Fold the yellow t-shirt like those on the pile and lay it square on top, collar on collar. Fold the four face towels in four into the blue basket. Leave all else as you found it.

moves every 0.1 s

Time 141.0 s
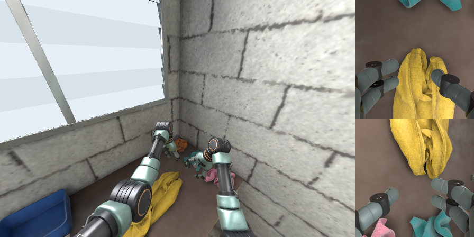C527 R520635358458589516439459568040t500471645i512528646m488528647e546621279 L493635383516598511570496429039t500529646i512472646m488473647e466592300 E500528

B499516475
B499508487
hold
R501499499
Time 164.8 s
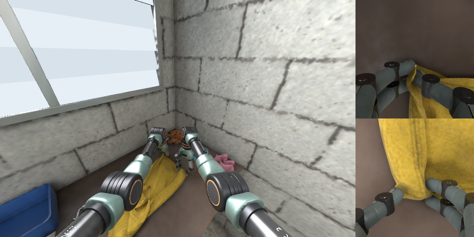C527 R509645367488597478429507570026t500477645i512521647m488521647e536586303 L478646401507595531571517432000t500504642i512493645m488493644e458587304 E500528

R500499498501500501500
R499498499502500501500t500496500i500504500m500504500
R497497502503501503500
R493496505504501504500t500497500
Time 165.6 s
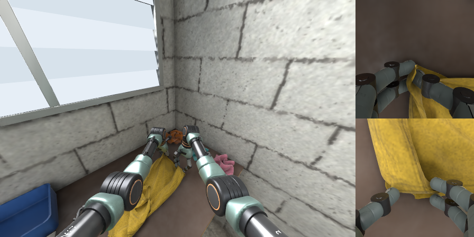C527 R506641371479597486430495571038t500472646i512527647m488527647e536589301 L478646401507595531571517432000t500504642i512493645m488493644e458587304 E500528

R512483494498500503500
R512484493498500503500
R507490495
R503495497
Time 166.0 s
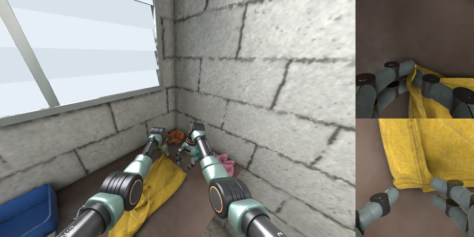C527 R509637369476596484430494571040t500471646i512528647m488528647e539591301 L478646401507595531571517432000t500504642i512493645m488493644e458587304 E500528

hold
R500499498
hold
Rt500501500i500499500m500499500 L501498497
R502500495t500504499i500496499m500496499 L504495494
R505500492499500501500t500501500i500499500m500499500 L507492490
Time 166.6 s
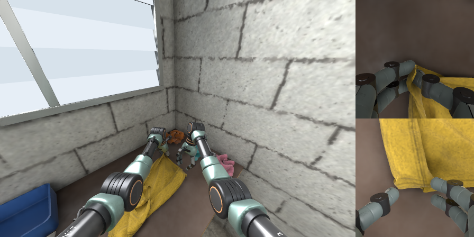C527 R509637369476596483430495571038t500472645i512527647m488527647e539592300 L479646400507595531571517432000t500504642i512493645m488493644e459588303 E500528

R507501490499500502500t500501500i500499500m500499500 L508491488
R507500491500501502500 L508491489
R505502492501501502500 L510493489499500499500
R504501493502500502500 L510496489497500499500
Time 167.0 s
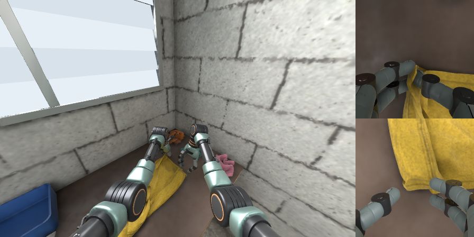C527 R512638365473595484431492572036t500473645i512526647m488526647e540599297 L483642396508595531571516432000t500504642i512493645m488493644e462594300 E500528

R503501494502500502500 L509498489496500500500
R503501495502501502500 L509498489496501500500
R503501495502501502500 L510498489496501499500
R503501494502500503500 L510498489496500499500
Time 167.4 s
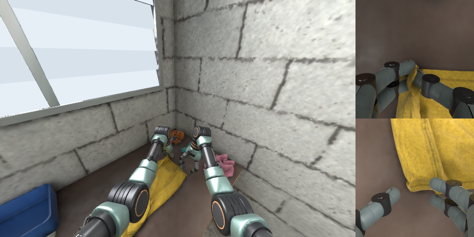C527 R513638364470594487432489572036t500473645i512526647m488526647e541603295 L486642392509596526571512430000t500503642i512493645m488493644e463593300 E500528

R503501493504500503500 L510500488495500499500
R505501493505501504500 L511503487495500499500
R505501492506501504500 L511505486495501498500
R505501493505501504500 L510505487495501498500
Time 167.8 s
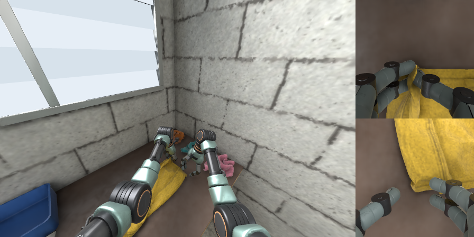C527 R515639362465593493433480572036t500473645i512526647m488526647e542609290 L491644388510598519571506429000t500503642i512493645m488493644e465593299 E500528

R502500495503501502500 L506502491
hold
R499499499 L500499498
hold
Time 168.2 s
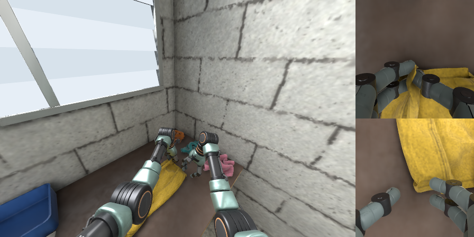C527 R515639361463593496434477572036t500473645i512526647m488526647e542612288 L493645386511598516570504429000t500503642i512493645m488493644e466593299 E500528

hold
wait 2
R499499500 L499499499
hold
hold
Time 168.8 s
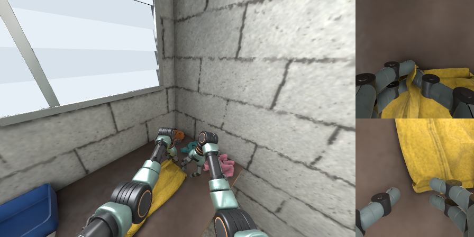C527 R515639361463593496434477572036t500473645i512526647m488526647e542611288 L493645386511598516570504429000t500503642i512493645m488493644e466593299 E500528

hold
R503499496504500502500 L503499496499500499500
R506499493506501504500 L505500494497500498500
R505499493505501503500 L504499494498500498500t500487492i500513493m500511494
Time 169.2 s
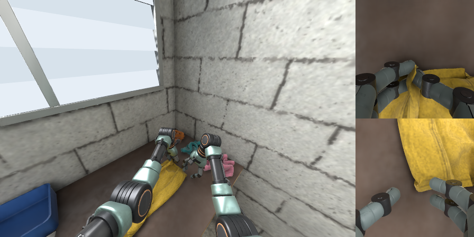C527 R516639360460592501436471571036t500473645i512526647m488526647e543614286 L494645385513598514570501429000t500503642i512493645m488493644e466592300 E500528

Lt500504500i500498499m500497500
Lt500517504i500487502m500487502
Lt500520504i500485502m500485502
Lt500518504i500486502m500487502
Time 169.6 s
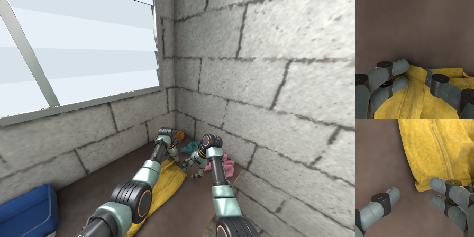C527 R516639360460592502436470571036t500473645i512526647m488526647e543615284 L494645385513598514570500429020t500519645i512482646m488482646e466592299 E500528

L500499498t500507501i500494501m500494501
hold
R500499499 Lt500499500
Li500501500m500501500
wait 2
L500498498
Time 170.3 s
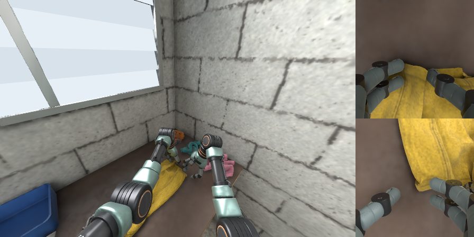C527 R516639360460592502436470571036t500473645i512526647m488526647e543615284 L494645385513598514570500429026t500522646i512479647m488479646e466593299 E500528

hold
hold
hold
L500498497t500502500i500498500m500498500
L503497495498500498500
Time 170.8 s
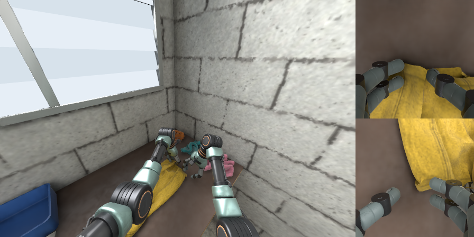C527 R516639360460592502436471571036t500473645i512526647m488526647e543615284 L494645384514598514570500429028t500523646i512478647m488479646e466593299 E500528

L506496493497500497500
L506495492497500497500
L506494492497501497500t500504500i500496500m500496500
L500491496499500498500i500496500m500496500
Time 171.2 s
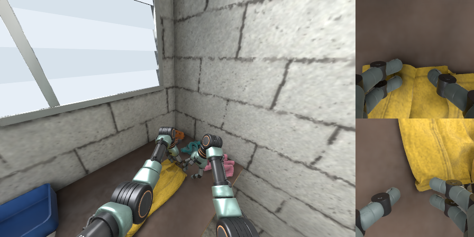C527 R516639360460592502436471571036t500473645i512526647m488526647e543615285 L497643382518598509570494429033t500526646i512476647m488476646e466593299 E500528

L493488501501500500500
L489486504502500501500m500498500
L488486505502500501500
L486492506502500501500
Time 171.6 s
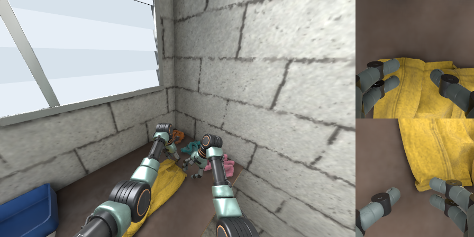C527 R516639360460592502436471571036t500473645i512526647m488526647e543615284 L493638384517598512570496429038t500528646i512473647m488473647e465592300 E500528

L484498507
L483503508500500501500
L484503508500500502500
L490501505
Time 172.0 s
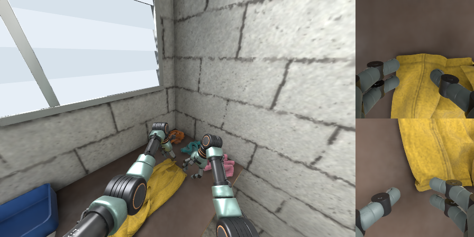C527 R516639360460592502436471571036t500473645i512526647m488526647e543615284 L486639388515598512570498429038t500528646i512473647m488473647e461589303 E500528

hold
hold
hold
hold
hold
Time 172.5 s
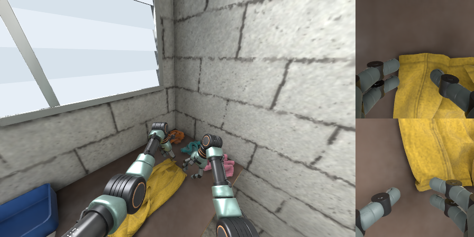C527 R516639360460592502436471571036t500473645i512526647m488526647e543615284 L486639388515598512570498429038t500528646i512473647m488473647e461589303 E500528

R494501503496499498500 L499502499t500499500i500501500m500501500
R487504507493499496500 L498505501501500499500
R484504509492498495500 L498507502
R485505507492498494500 L498507502501500499500
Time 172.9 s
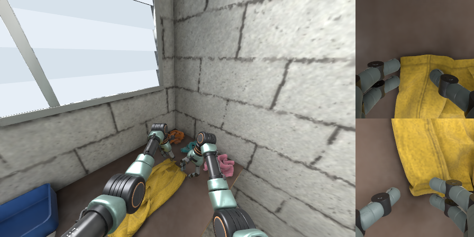C527 R512641362464593494434479572036t500473645i512526647m488526647e541609290 L486641389515598513570498429036t500527646i512474647m488474647e460589303 E500528

R490506504495499495500 L499507500
R496508501499500496500 L499507498
R498509500501500496500 L500508498
R498508500502500496500 L500507498501500499500
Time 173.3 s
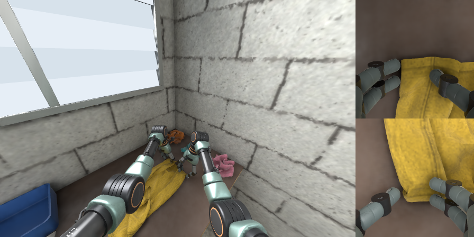C527 R510645364471595489432487572036t500473645i512526647m488526647e538605292 L485645390516598513570498429036t500527646i512474647m488474647e459589303 E500528

R499505499 L499505498
hold
hold
hold
R500499499
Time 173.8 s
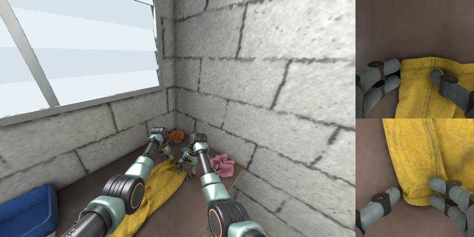C527 R509646364473596490431488572036t500473645i512526647m488526647e537606292 L485646390517598514570498429036t500527646i512474647m488474647e459590303 E500528

hold
R500500499 L500499498
R500501499 L500501498
R500502498 L501502498
R499502498 L501502498
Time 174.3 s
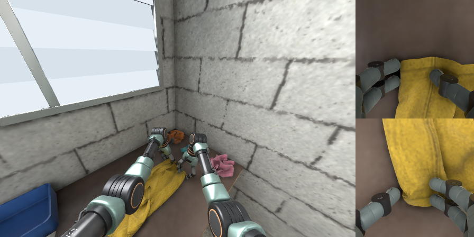C527 R509647364473596490431488572036t500473645i512526647m488526647e537606292 L486647390517598514570498429036t500527646i512474647m488474647e459589303 E500528

R499502498 L500501498
R499502499 L500501499
R499503499 L500502499
hold
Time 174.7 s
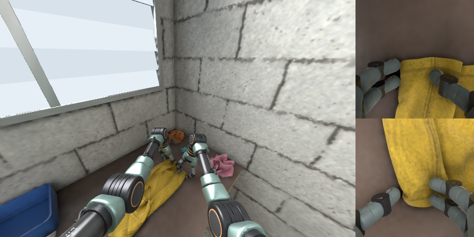C527 R509647364473596491431488572036t500473645i512526647m488526647e537606292 L486647390517598514570498429036t500527645i512474647m488474646e459589304 E500528

R499502499
R499502499500500500500 L500502499
Rt500499501 Lt500501500
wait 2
Rt500502500i500498500m500498500 Lt500497499i500503499m500502500
Rt500506499i500495499m500495499 Lt500491498i500508498m500506499
Rt500511497i500491498m500491498 Lt500485495i500512496m500511497
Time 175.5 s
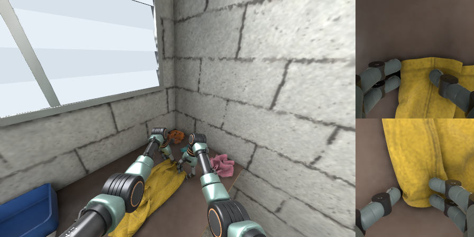C527 R509647364473596490431488572034t500474645i512525647m488525647e537605292 L486647390517598514570498429033t500525645i512477646m488475646e459588304 E500528

Rt500512497i500491498m500491498 L500503498t500484495i500512497m500513497
Rt500514495i500490497m500489497 L500502498t500483494i500513496m500515496
Rt500506499i500494499m500494499 Lt500491497i500508498m500509498
R500500498t500499501i500499500m500499500 Lt500498501i500503500m500504500
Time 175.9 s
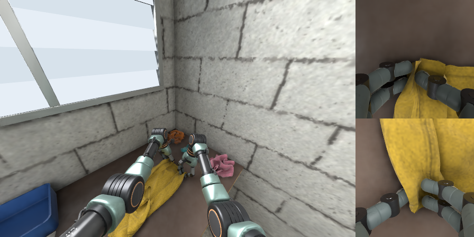C527 R509648364473596490431488572010t500488641i512515644m488515644e537606291 L486648390517598514570498429001t500507639i512490642m488489643e459589303 E500528

R500501498t500494503i500502502m500502502 L501500498t500504504i500499502m500500502
Rt500496503 L501501498t500505504i500497503m500498502
R499501498i500501501 Lt500505503
R499502499m500501501 Lt500504502m500497502
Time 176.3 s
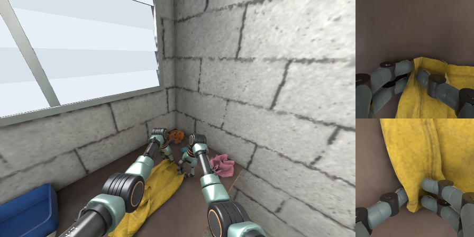C527 R509648364473596491431487572014t500485644i512516646m488515645e537606292 L486648390517598514570498429005t500510642i512488645m488489644e459588304 E500528

R499503499i500499500 Lt500504502i500499501
Rm500501501 L500503498t500504502i500498501m500497502
Rt500496501i500501500m500503501 Lt500506502i500496501m500495502
R499502499t500494501i500503500m500504501 Lt500509503i500494501m500492503
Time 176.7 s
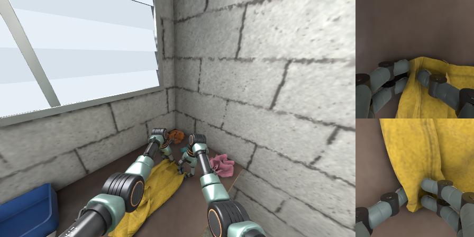C527 R509648364473596491431488572014t500485644i512516646m488515645e537606292 L486648391517598514570499429008t500512643i512486646m488489644e459588304 E500528

Ri500504501m500505502 Lt500509503i500494501
Rt500493502m500506502 Lt500510502m500490503
R500502498t500493502m500506502 Lt500511503m500488504
Rt500492502m500507502 L500503498t500511503m500487504
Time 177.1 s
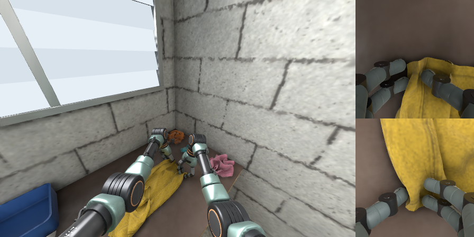C527 R509648364473596491431487572018t500483644i512519647m488517646e537606292 L486648391517598514570498429016t500517644i512481647m488487644e459588304 E500528

Rt500492503m500507502 L500503498t500511503m500486504
R500503499t500498501i500498499m500501500 L500503498t500504502i500501500m500493503
Rt500503500i500495499m500497500 Lt500499500i500503499m500498501
Rt500507498i500493498m500493498 Lt500494498i500506498m500502500
Rt500509497i500492498m500492498 Lt500491497i500508497m500506499
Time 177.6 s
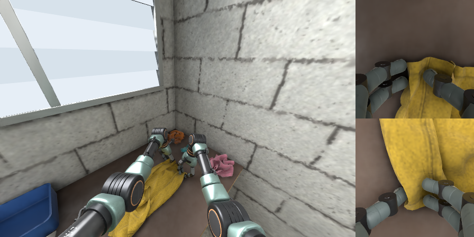C527 R509648364473596491431488572016t500484644i512516646m488517646e537606292 L486648391517598514570498429018t500518645i512483646m488484645e459588304 E500528

Rt500513495i500490496m500489496 L500503498t500486494i500511496m500510497
Rt500512495i500490496m500488496 Lt500484494i500512496m500513496
Rt500512495i500489496m500486496 Lt500482491i500514494m500517493
Rm500490497 Lt500488495i500511496m500513496
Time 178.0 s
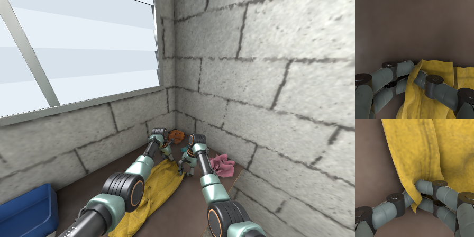C527 R509648364473596491431487572000t500495640i512508643m488508643e537606291 L486648390517598514570499429000t500506640i512491643m488491643e459588304 E500528

Rt500506498i500494499m500493499 L501502496t500491496i500510497m500511497
R500502498t500504499i500496499m500495499 Lt500494498i500507498m500508498
Rt500501500i500498500m500498500 Lt500496499i500506498m500506498
Rt500499502i500499501m500499501 L501503497t500499500i500503499m500504499
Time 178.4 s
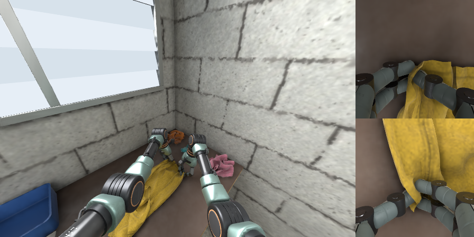C527 R509648364473596491431487572000t500494641i512508644m488507644e537606292 L486648391517598515570499429000t500506641i512492644m488491644e459588304 E500528

Rt500501500i500498500m500498500 Lt500497500i500505499m500506499
R500503498t500502500i500497499 Lt500496499
Rt500508496i500493497m500493498 Lt500490495i500510496m500511496
Rt500509496i500492497m500492498 L501504497t500486493i500513494m500514495
Rt500516491i500486494m500486495 Lt500480488i500518490m500519491
R501502497t500522486i500482490m500482491 Lt500479487i500519490m500520491
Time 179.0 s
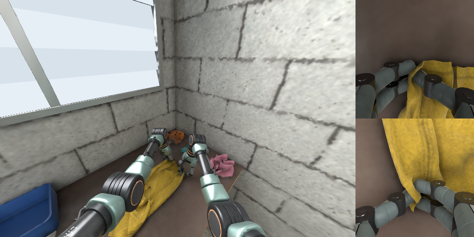C527 R509648364473596491431487572000t500494642i512506644m488506644e537606292 L486648391516598515570499429000t500505641i512493644m488492644e459588304 E500528

R501503497t500523486i500481490m500481491 L501503497t500479487i500520490
hold
Rt500522486 L502503496
Ri500481490
Lm500520490
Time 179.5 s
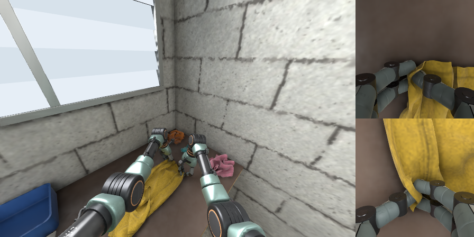C527 R509648364473596491431487572000t500495642i512506644m488506644e537606292 L486648391516598515570499429000t500505641i512493645m488493644e459588304 E500528

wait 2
R501499497498500501500 L500499495499500500500
R501495496498500503500 L499496494
R501492496498500504500 L497492494499499500500
R501489496498500505500t500517490i500485493m500485493 L496489495t500481488i500518491m500518491
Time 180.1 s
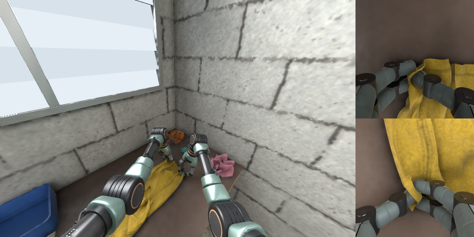C527 R509647363470595489432486572000t500495642i512506644m488506644e538606291 L485647389516598513570498429000t500505642i512493645m488493644e459590302 E500528

R499489494499500506500t500512494i500489496m500489496 L494489494t500486492i500514493m500514494
R497490492500501507500t500507497i500493498m500493498 L493489492t500491496i500509496m500509497
R496491491500501508500 L492490491t500494497i500507497m500507497
R496490491500500508500t500509496m500493497 L492491491t500493497
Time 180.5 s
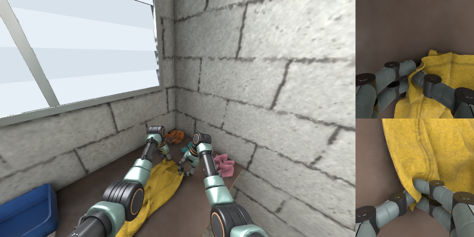C527 R508643361461591489434480573000t500494643i512506645m488506645e540608290 L482643387516598513571498429000t500506642i512493645m488493645e459595301 E500528

R498494494500500506500i500492497m500492497 L495494494m500508497
L498497497
R500499499
hold
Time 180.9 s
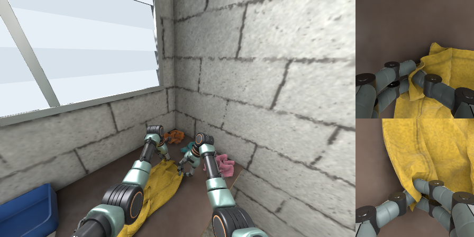C527 R507641359456589489435477573000t500494643i512506645m488506645e541610289 L481642386516598513571498429000t500506642i512493645m488493645e458596300 E500528

Rt500510495 Li500508497
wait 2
R500497499 L500496499
R500491499e501489502 L500490499e499486503
R500482499e501480502 L500481499e499477502
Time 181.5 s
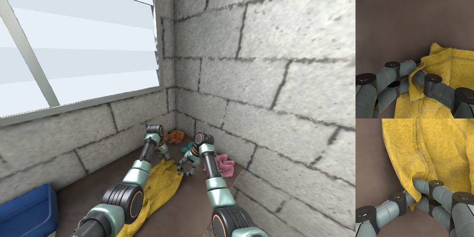C527 R507641359456589489435477573000t500494643i512506645m488506645e541610289 L481641386516598513571498429000t500506642i512493645m488494645e458596300 E500528

R500475498e501474502 L500475498500500500500m500508497e499472502
R500476498e501475502 L500475497e499474502
R500480498e501478502 L500480498e499477502
R500487499e501485502 L500487499e499484502
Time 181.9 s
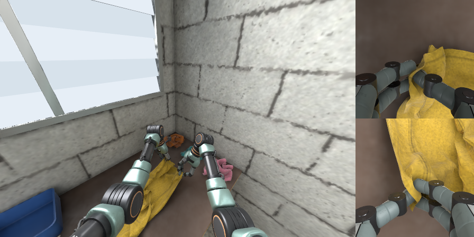C527 R507641359456589489435477573000t500494643i512506645m488506645e541610289 L481641386516598513571498429000t500506642i512493645m488494645e458596300 E500528

Lt500491497
hold
Lt500491496
Lt500491496i500509496m500509496
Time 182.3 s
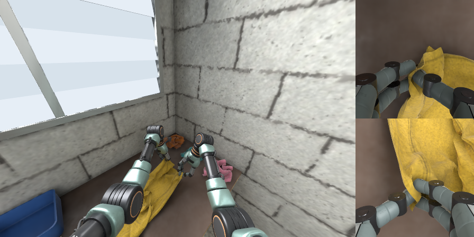C527 R507642359456589489435477573000t500494643i512506645m488506645e541610289 L481642386516598513571497429000t500506643i512493646m488493646e458596300 E500528

Lm500510496
L500499498
hold
B498502500
B492508500
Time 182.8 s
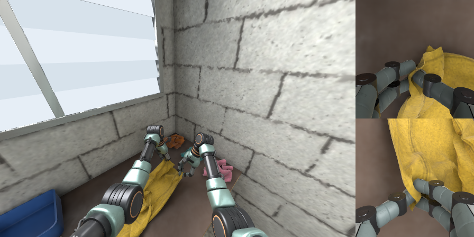C527 R507642359456589489435477573000t500494643i512506645m488506645e540610289 L481642385516598513571498429000t500506643i512493646m488493646e458596300 E500528

B482518500
B472528500
B465535500
B458542500
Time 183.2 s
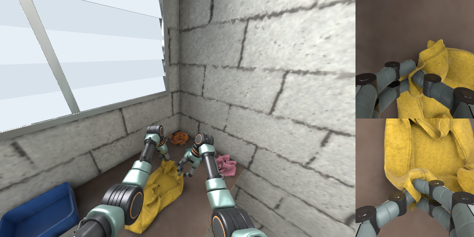C527 R506641359456589489435477573000t500494643i512506645m488506645e542610290 L481641385516598513571498429000t500506643i512493646m488493646e460596301 E500528

B455545500
B453547500
B454546500
B457543500
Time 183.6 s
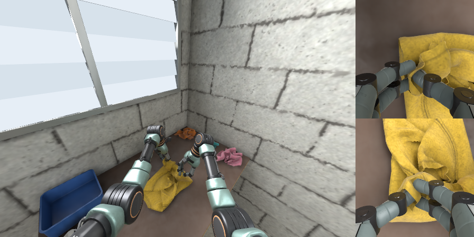C527 R507641359456589489435477573000t500494643i512506645m488506645e543610292 L481642386516598513571498429000t500506643i512493646m488493646e461596302 E500528

B461539500
B468532500
B475525500
B485515500
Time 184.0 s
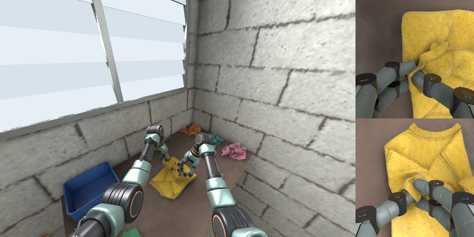C527 R507641360456589489435477573000t500494643i512506645m488506645e542610290 L481642386516598513571498429000t500506643i512493646m488493646e459596301 E500528

B494506500
hold
hold
hold
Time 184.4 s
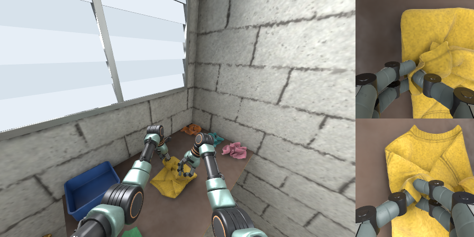C527 R506642359456589489435477573000t500494643i512506645m488506645e540610288 L481642385516598513571498429000t500506643i512493646m488493646e457596299 E500528

hold
hold
hold
hold
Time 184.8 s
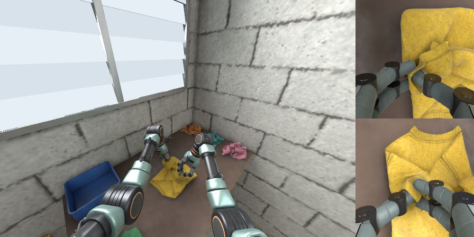C527 R506641359456589489435477573000t500494643i512506645m488506645e540610288 L481642385516598513571498429000t500506643i512493646m488493646e458597299 E500528

hold
B496504500
B487513500
B477523500
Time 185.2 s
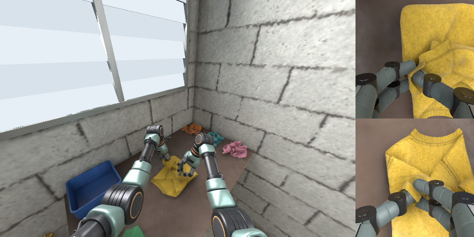C528 R506642358455589488435477573000t500494643i512506645m488506645e539610288 L480642384516598512571498429000t500506643i512493646m488493646e458596299 E500528

B470530500
B471529500
B479521500
hold
